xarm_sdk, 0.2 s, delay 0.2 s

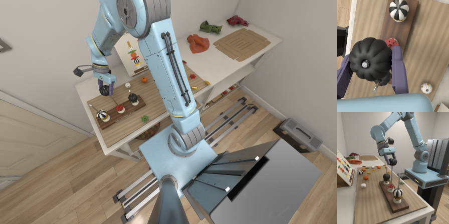R 495 206 247, -23 49 -84, 91 42 0, 56. Camera -8 147 702, 37 -27 -89, -58 -81 0
arm.set_servo_cartesian([495.4, 205.6, 247.0, 179.9, -32.9, 115.0])
arm.set_gripper_position(659)

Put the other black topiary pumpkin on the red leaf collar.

arm.set_servo_cartesian([495.0, 205.5, 178.1, 179.9, -32.8, 115.0])
arm.set_gripper_position(545)
